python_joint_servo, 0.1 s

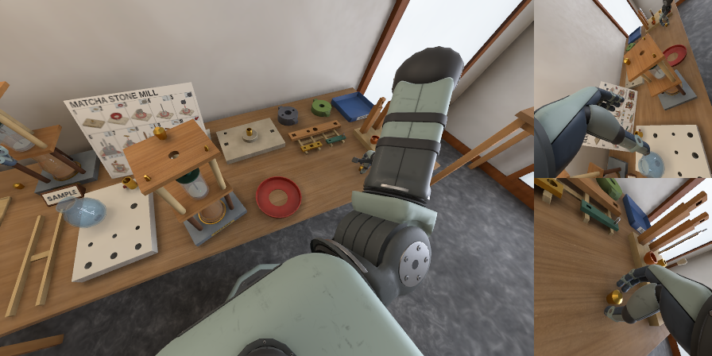R joints 132 42 -56 109 -25 25 -5, 279 -615 22, 1 1 -100, 58 -81 0, 38, tips 13 14 105, 20 65 106, 5 64 105, -8 34 55. L joints 163 47 46 89 62 -58 -96, 441 251 420, 0 0 -100, -48 88 0, 79, tips 12 7 104, 18 -85 105, 4 -85 106, -10 -85 103. Torso joints 690. Base. Head -32 57. Camera 113 -38 630, 46 -28 -84, -52 -85 0
right.servo_j([2.298, 0.741, -0.975, 1.901, -0.444, 0.434, -0.082])
right.gripper.move(0.038)
right.move_thumb(0.013, 0.014, 0.105)
right.move_index(0.020, 0.065, 0.106)
right.move_middle(0.005, 0.064, 0.105)
right.move_ring(-0.008, 0.034, 0.055)
left.servo_j([2.841, 0.824, 0.810, 1.556, 1.084, -1.020, -1.677])
left.gripper.move(0.079)
left.move_thumb(0.012, 0.007, 0.104)
left.move_index(0.018, -0.085, 0.105)
left.move_middle(0.004, -0.085, 0.106)
left.move_ring(-0.010, -0.085, 0.103)
torso.move(0.690)
base.move(0.000, 0.000, 0.000)
head.move(-0.551, 0.999)

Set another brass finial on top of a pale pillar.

right.servo_j([2.290, 0.748, -0.966, 1.896, -0.440, 0.440, -0.082])
right.gripper.move(0.037)
right.move_thumb(0.013, 0.015, 0.105)
right.move_index(0.020, 0.064, 0.106)
right.move_ring(-0.008, 0.034, 0.056)
left.gripper.move(0.080)
left.move_thumb(0.012, 0.007, 0.105)
left.move_index(0.018, -0.085, 0.106)
head.move(-0.548, 1.000)
